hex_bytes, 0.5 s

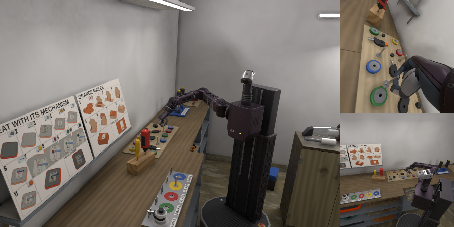R -24 717 1834, -1 100 0, -82 0 -57, 0, tips 15 29 90, 16 45 92, 5 37 55, -8 35 49, -18 34 45. Base. Camera 817, 1 32 95, 100 -4 0

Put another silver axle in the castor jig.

D69A697E5800800800FFF8008008008047F37F78007FD7F27FE80C7F97FD80D802800800800
